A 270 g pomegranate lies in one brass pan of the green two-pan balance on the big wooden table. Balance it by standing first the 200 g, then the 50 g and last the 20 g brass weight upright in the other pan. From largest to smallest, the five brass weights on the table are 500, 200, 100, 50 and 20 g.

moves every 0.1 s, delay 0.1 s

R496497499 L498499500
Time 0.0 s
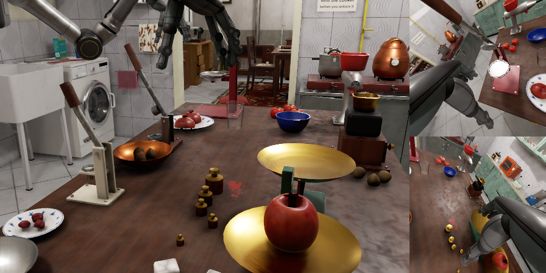C519 R498521427500600500590500543114t518487647i525624648m505625649r485625645l467623622e425426357 L467523637500600500410500457114t518513647i525376648m505376649r485375645l467377622e381527622

R497494499e500497500 L498496500
R497487499e500490500 L498490500e501490499
R497478498e501477503 L499480501e502481500
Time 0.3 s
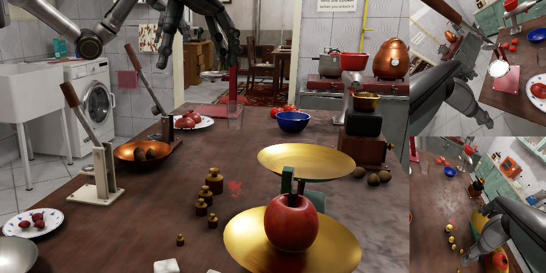C519 R498521427500600500590500543114t518487647i525624648m505625649r485625645l467623622e425426357 L467523637500600500410500457114t518513647i525376648m505376649r485375645l467377622e381527622

R496470498e502467504 L498472501e502473500
R495466498e501464503 L498468501e502469500
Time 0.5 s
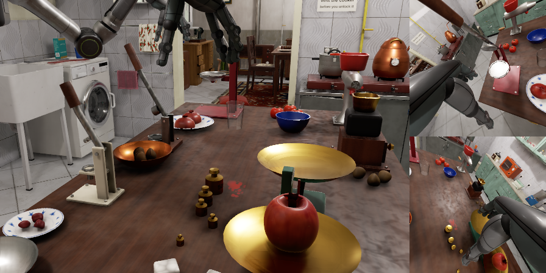C519 R498519427500600500590500543114t518487647i525624648m505625649r485625645l467623622e425424357 L467521637500600500410500457114t518513647i525376648m505376649r485375645l467377622e382525622

R495468498e499473498 L498471501e501470498
R496475498e499481497 L498478500e501477498
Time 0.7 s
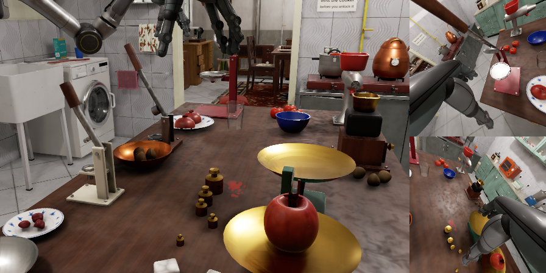C519 R498514427500600500590500543114t518487647i525624648m505625649r485625645l467623622e426418358 L467516637500600500410500457114t518513647i525376648m505376649r485375645l467377622e382520622

Re499491498
hold
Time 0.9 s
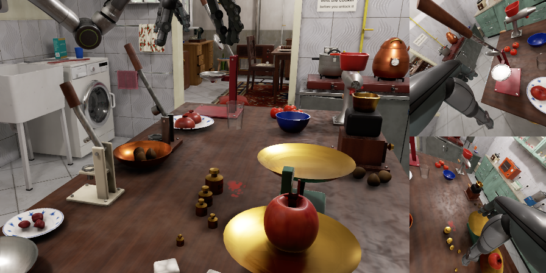C519 R498510427500600500590500543114t518487647i525624648m505625649r485625645l467623622e425415357 L467512637500600500410500457114t518513647i525376648m505376649r485375645l467377622e381515622

R497496499
hold
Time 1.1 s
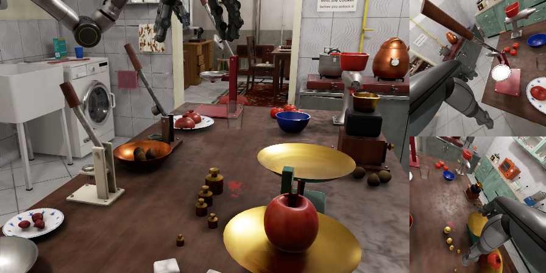C519 R498509426500600500590500543114t518487647i525624648m505625649r485625645l467623622e425414357 L467511637500600500410500457114t518513647i525376648m505376649r485375645l467377622e381514622

hold
hold
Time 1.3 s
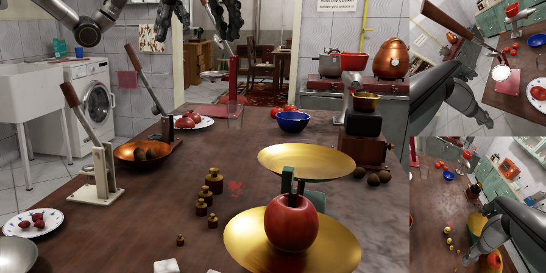C519 R498509427500600500590500543114t518487647i525624648m505625649r485625645l467623622e425414357 L467511637500600500410500457114t518513647i525376648m505376649r485375645l467377622e381514622

hold
hold
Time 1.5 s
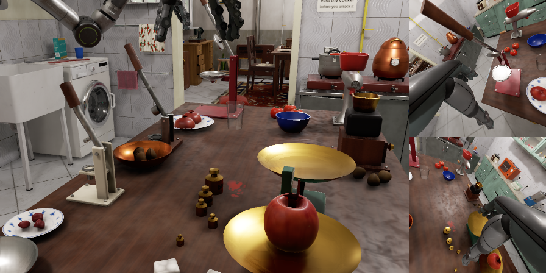C519 R498509427500600500590500543114t518487647i525624648m505625649r485625645l467623622e425414357 L467511637500600500410500457114t518513647i525376648m505376649r485375645l467377622e381514622

Ri501500500r500492501l500499501 L499499501
Ri502500500m501500500r500462497l502479507
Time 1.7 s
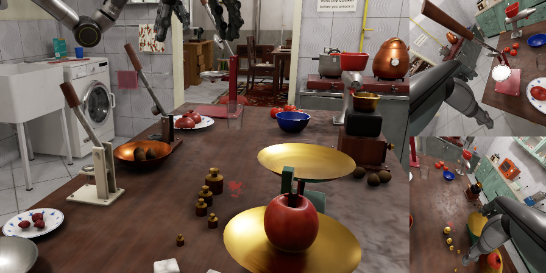C519 R498509427500600500590500543114t518487647i525624648m505625649r485625645l467623622e425414357 L467511637500600500410500457114t518513647i525376648m505376649r485375645l467377622e381514622

Ri503500500m502500500r502428468l506443500
Rm503500500r503436443l509427469
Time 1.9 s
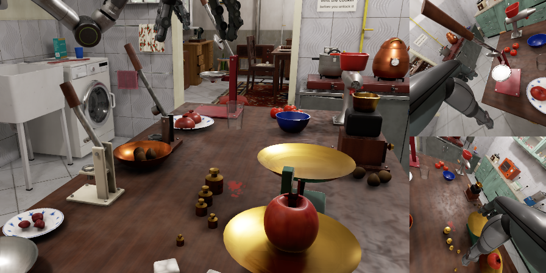C519 R498509427500600500590500543114t518487647i526624649m505625649r485612646l467618625e425414357 L467511637500600500410500457114t518513647i525376648m505376649r485375645l467377622e381514622

Rm502500500r503465441l506449446
Rr501493465l502482452
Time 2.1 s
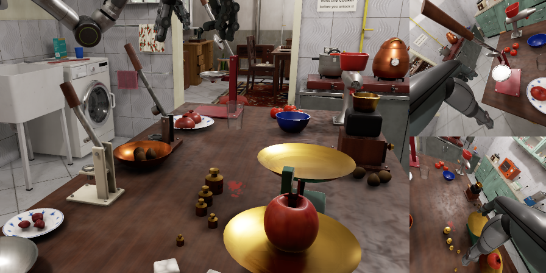C519 R498509427500600500590500543114t518487647i528624648m507625649r487555615l472565621e425414357 L467511637500600500410500457114t518513647i525376648m505376649r485375645l467377622e381514622

Rl500500478
Rl501500496
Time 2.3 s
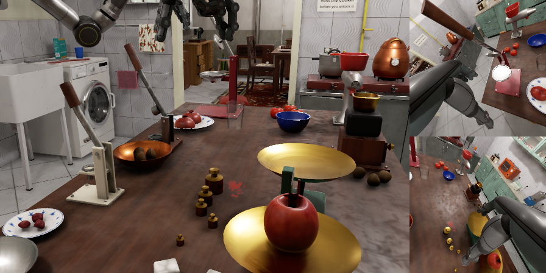C519 R498509427500600500590500543114t518487647i528624648m508625649r488548583l474546579e425414357 L467511637500600500410500457114t518513647i525376648m505376649r485375645l467377622e381514622

R497498498t500503501i500495501m500497500r500500498l501500496e497512494
R498502498500500499500t500506501i500491501m500493500e492541484
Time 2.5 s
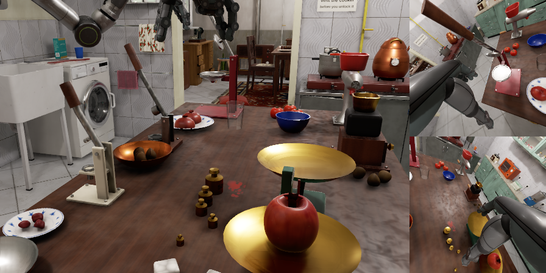C519 R498509427500600500590500543114t518487647i528624648m508625649r488548580l474547575e425414357 L467511637500600500410500457114t518513647i525376648m505376649r485375645l467377622e381514622

R498506500t500509501i500489500m500490500l500500497e490564479
R498510500t500511500i500489500m500489500e492571481
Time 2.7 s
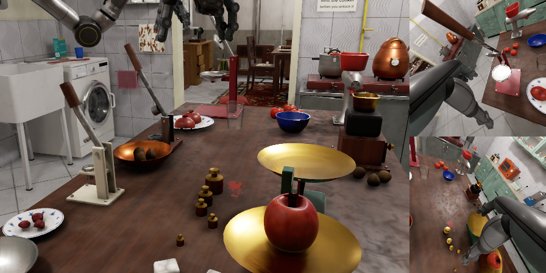C519 R498509427500600500590500543112t518490648i528619650m508622649r488548579l475547572e425417355 L467511637500600500410500457114t518513647i525376648m505376649r485375645l467377622e381514622

R499516501500500500500t500511500i500490500m500489500e493579485
R500524502t500511500i500490500m500490500
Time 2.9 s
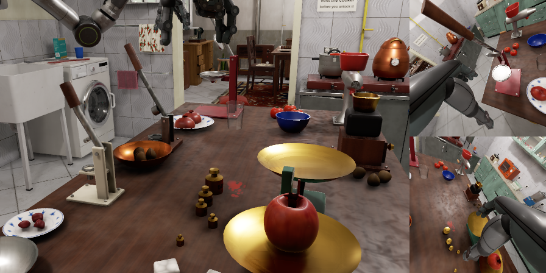C519 R498510427500600500590499543098t518497648i528611649m507615649r488548579l474547571e423426352 L467511637500600500410500457114t518513647i525376648m505376649r485375645l467377622e381514622

R500532503500501500500t500510500i500489500m500490500
R501540505500502500500t500511500i500489500m500489500
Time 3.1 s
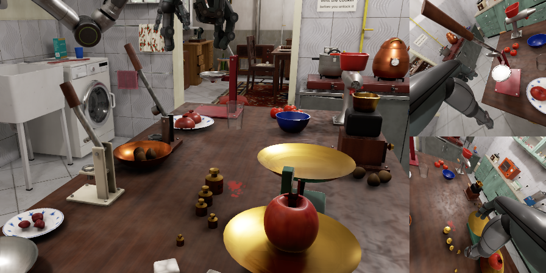C519 R498514426500600500590500543085t518504648i528605649m507608649r488548579l474546571e422438350 L467511637500600500410500457114t518513647i525376648m505376649r485375645l467377622e381514622

R502546506500503500500t500511500i500489500m500489500
R504550507500504500500t500510500i500495500m500489500 L498499500
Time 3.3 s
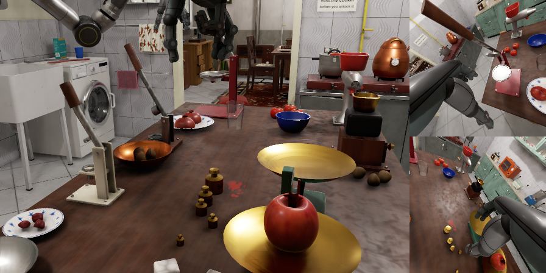C519 R499518427500600500591500542075t518508648i528600649m507603649r488548579l474546571e421452349 L467511637500600500410500457114t518513647i525376648m505376649r485375645l467377622e381514622

R505552509500504500500t500509500i500495500m500495500
R506553510499505499500t500502500i500496500m500495500
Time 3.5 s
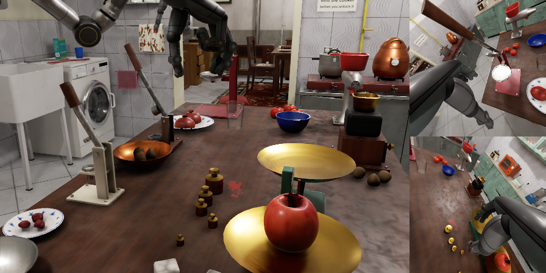C519 R499527428500600500592500540059t518517648i528592649m507594649r488548579l474546571e419468351 L467511637500600500410500457114t518513647i525376648m505376649r485375645l467377622e381514622

R506553511499505499500t500503500i500497500m500497500
R507553511499505499500i500498500
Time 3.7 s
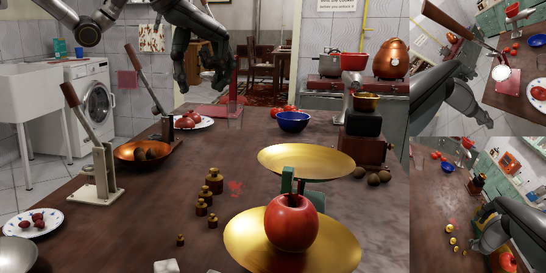C519 R500533429500600501592500539053t518520648i528591649m507592649r488548579l474546571e418483355 L467511637500600500410500457114t518513647i525376648m505376649r485375645l467377622e381514622

R506553511500505500500t500499500
R505554510500505500500t500502500
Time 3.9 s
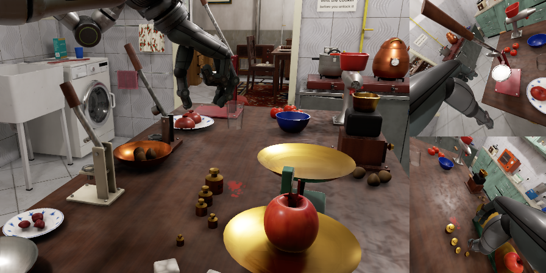C519 R502544431500600500593500536050t518521648i528589649m507589649r488548579l474546571e416495361 L467511637500600500410500457114t518513647i525376648m505376649r485375645l467377622e381514622

R504554508500505500500
R501555505500504499500t500502500
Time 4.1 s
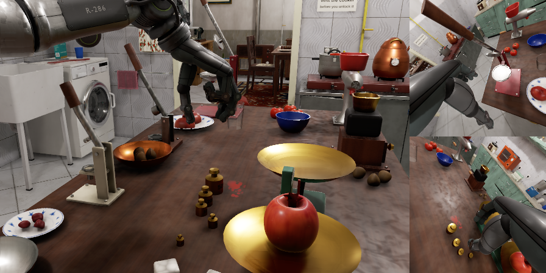C519 R503552433500600500594500533050t518521648i528588649m507589649r488548579l474546571e414506367 L467511637500600500410500457114t518513647i525376648m505376649r485375645l467377622e381514622

R499555501500504499500
R494553497499504499500
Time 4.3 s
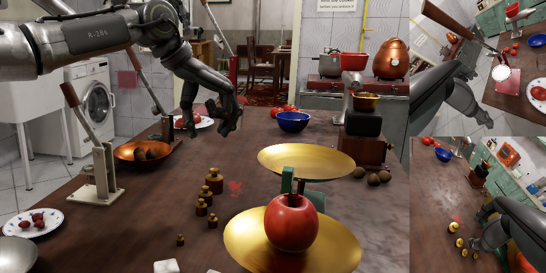C519 R504561434500600500595500531048t518523648i528588649m507589649r488548579l474546571e411514372 L467511637500600500410500457114t518513647i525376648m505376649r485375645l467377622e381514622

R490551492
R488543490
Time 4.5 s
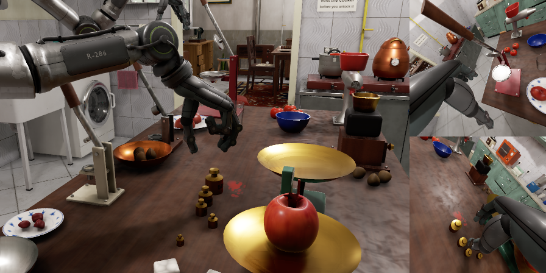C519 R504570433500600500596500529048t518523648i528588649m507589649r488548579l474546571e408519377 L467511637500600500410500457114t518513647i525376648m505376649r485375645l467377622e381514622

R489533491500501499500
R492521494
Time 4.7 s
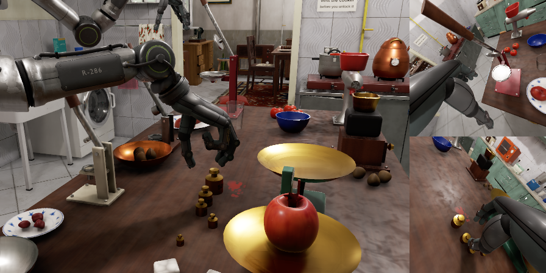C519 R502576432500600500596500528048t518523648i528588649m507589649r488548579l474546571e404523379 L467511637500600500410500457114t518513647i525376648m505376649r485375645l467377622e381514622

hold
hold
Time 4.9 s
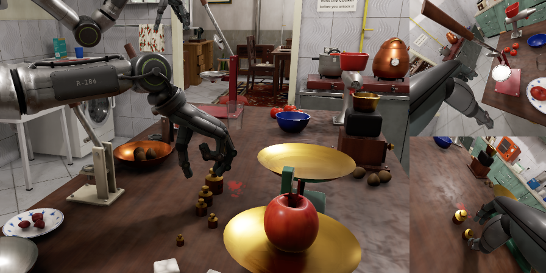C519 R501582431500600500596500527048t518523648i528588649m507589649r488548579l474546571e401525380 L467511637500600500410500457114t518513647i525376648m505376649r485375645l467377622e381514622

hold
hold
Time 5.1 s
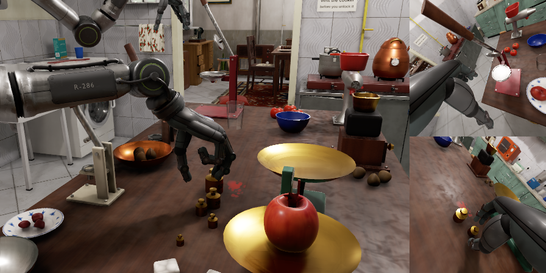C519 R500583430500600500596500527048t518523648i528588649m507589649r488548579l474546571e401525380 L467511637500600500410500457114t518513647i525376648m505376649r485375645l467377622e382514622

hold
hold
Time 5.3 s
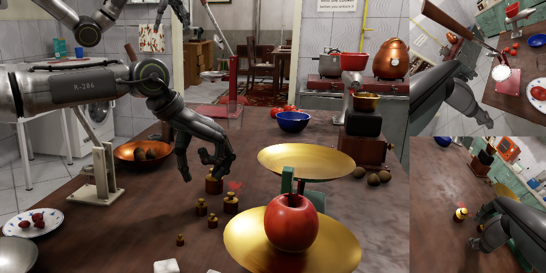C519 R500583430500600500596500527048t518523648i528588649m507589649r488548579l474546571e401525380 L467511637500600500410500457114t518513647i525376648m505376649r485375645l467377622e382514622

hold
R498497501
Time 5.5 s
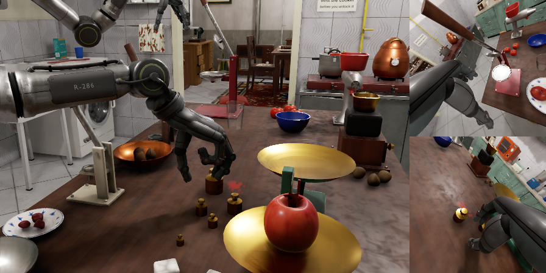C519 R500583430500600500596500527048t518523648i528588649m507589649r488548579l474546571e401525380 L467511637500600500410500457114t518513647i525376648m505376649r485375645l467377622e382514622

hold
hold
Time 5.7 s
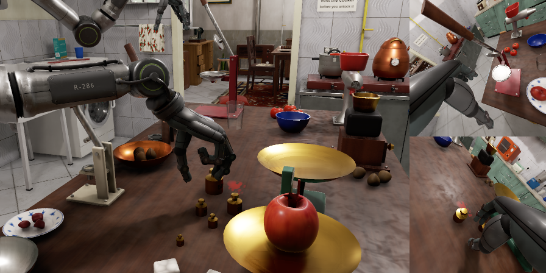C519 R500583430500600500596500527048t518523648i528588649m507589649r488548579l474546571e401525380 L467511637500600500410500457114t518513647i525376648m505376649r485375645l467377622e382514622

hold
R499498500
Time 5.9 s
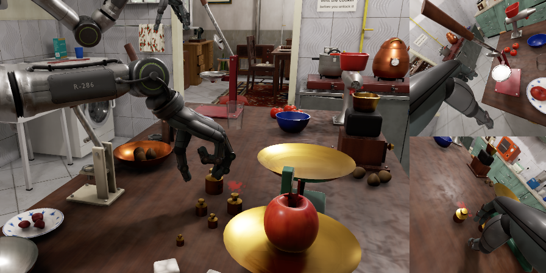C519 R500583430500600500596500527048t518523648i528588649m507589649r488548579l474546571e401525380 L467511637500600500410500457114t518513647i525376648m505376649r485375645l467377622e382514622

R503498498499499499500
R508498496499497496500
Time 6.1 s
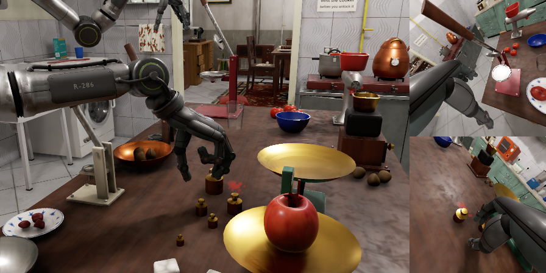C519 R500583430500600500596500527048t518523648i528588649m507589649r488548579l474546571e401525380 L467511637500600500410500457114t518513647i525376648m505376649r485375645l467377622e382514622

R514498494498494492500
R518499492497491489500
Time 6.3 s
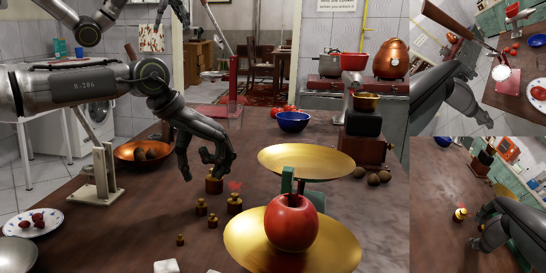C519 R501583430501600499596499528048t518523648i528588649m507589649r488548579l474546571e401525380 L467511637500600500410500457114t518513647i525376648m505376649r485375645l467377622e382514622

R519498491496489487500
R519498491496489487500
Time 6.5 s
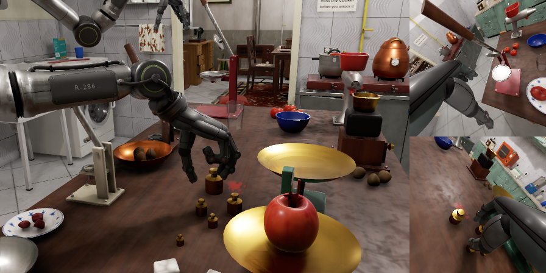C519 R504583429506600498595494532048t518523648i528588649m507589649r488548579l474546571e401524379 L467511637500600500410500457114t518513647i525376648m505376649r485375645l467377622e382514622

R515501492497491489500
R511503494498494492500
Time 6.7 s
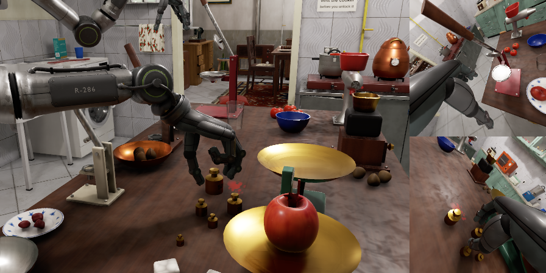C519 R508583427513599497592489538048t518523648i528588649m507589649r488548579l474546571e401524379 L467511637500600500410500457114t518513647i525376648m505376649r485375645l467377622e382514622

R506504497
hold
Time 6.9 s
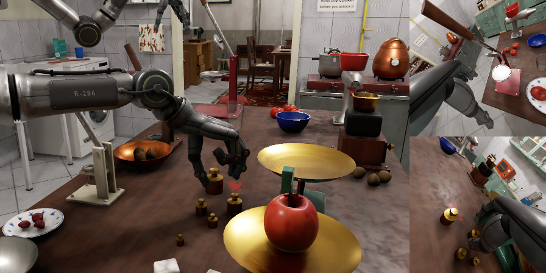C519 R510583426518598496589485542048t518523648i528588649m507589649r488548579l474546571e401524378 L467511637500600500410500457114t518513647i525376648m505376649r485375645l467377622e382514622

R500500500
R499499500500500499500
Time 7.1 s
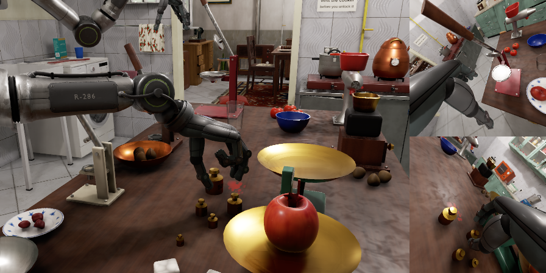C519 R511584426520598496589484543048t518523648i528588649m507589649r488548579l474546571e401524379 L467511637500600500410500457114t518513647i525376648m505376649r485375645l467377622e382514622

hold
hold
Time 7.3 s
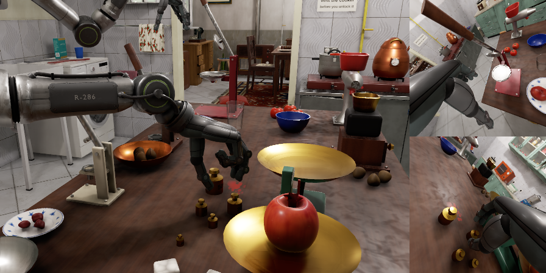C519 R511584426520598496589483543048t518523648i528588649m507589649r488548579l474546571e401524379 L467511637500600500410500457114t518513647i525376648m505376649r485375645l467377622e382514622

R501504499
R504509497
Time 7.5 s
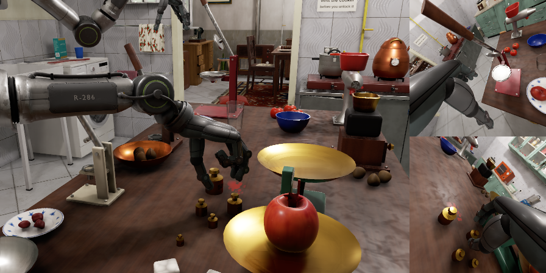C519 R511584426521598496589483543048t518523648i528588649m507589649r488548579l474546571e401524379 L467511637500600500410500457114t518513647i525376648m505376649r485375645l467377622e382514622

R508517495500499500500
R511522493
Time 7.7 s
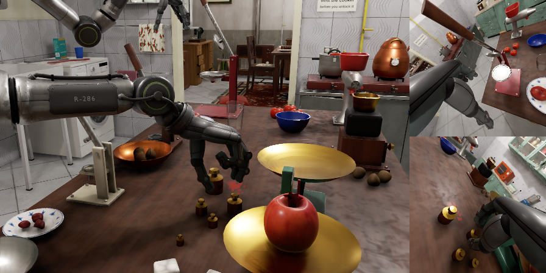C519 R512585425521598496589483543048t518523648i528588649m507589649r488548579l474546571e401524379 L467511637500600500410500457114t518513647i525376648m505376649r485375645l467377622e382514622

R512524493
R511523493t500502500i500498500m500498500
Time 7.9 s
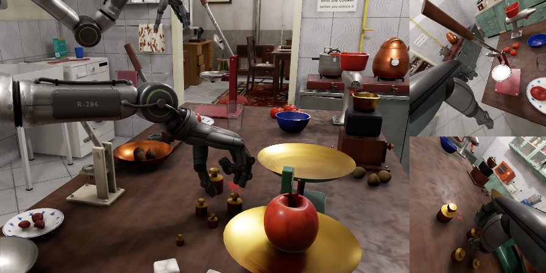C519 R514588424521598496588483544048t518523648i528588649m507589649r488548579l474546571e403525381 L467511637500600500410500457114t518513647i525376648m505376649r485375645l467377622e381514622

R509517495500500499500t500505500i500494500m500495500
R506512496t500505500m500495500
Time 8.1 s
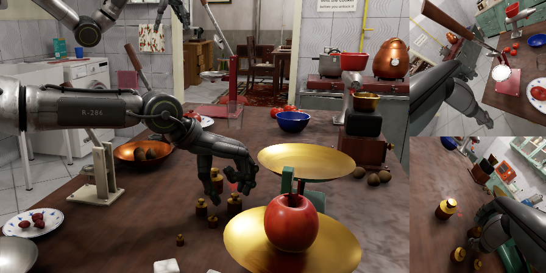C519 R516592423520598497588483544048t518523648i528588649m507589649r488548579l474546571e404526383 L467511637500600500410500457114t518513647i525376648m505376649r485375645l467377622e382514622

Rt500505500i500494500m500495500
R501502499t500505500i500494500m500495500
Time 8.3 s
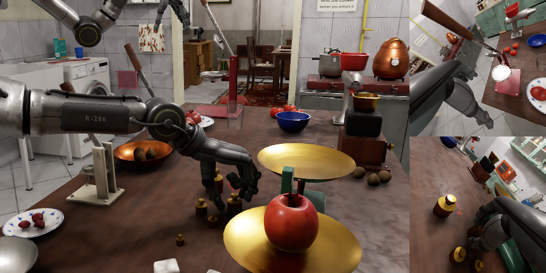C519 R517595422521598497588483544040t518526648i528583649m507585649r488548579l474546571e405527384 L467511637500600500410500457114t518513647i525376648m505376649r485375645l467377622e382514622

Rt500505500i500494500m500495500
R499499500t500505500i500494500m500495500
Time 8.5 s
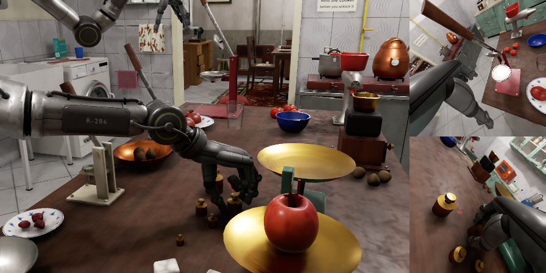C519 R517596422521598497588483544036t518528648i528581649m507583649r488548579l474546571e405527385 L467511637500600500410500457114t518513647i525376648m505376649r485375645l467377622e381514622

Rt499505500i500494500m500495500
Rt499499500i500494500m500495500
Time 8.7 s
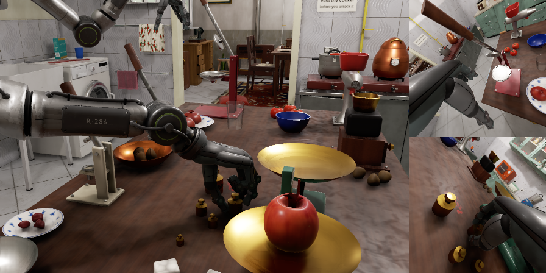C519 R517596422521598497588483544028t518531648i528576650m507579649r488548579l474546571e406527385 L467511637500600500410500457114t518513647i525376648m505376649r485375645l467377622e381514622

Rt500502500i500498500m500499500
Rt501510498i499496499m500497499r500500499l501500499
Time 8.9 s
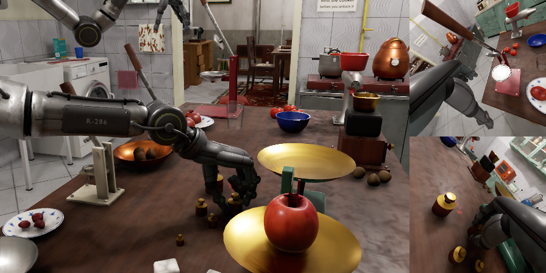C519 R518596422521598497588483544026t518532649i528575650m507577649r488548579l474546571e406527385 L467511637500600500410500457114t518513647i525376648m505376649r485375645l467377622e381514622

Rt502518495i499494497m500495497r500500496l501500497
Rt503522493i499491496m500492496
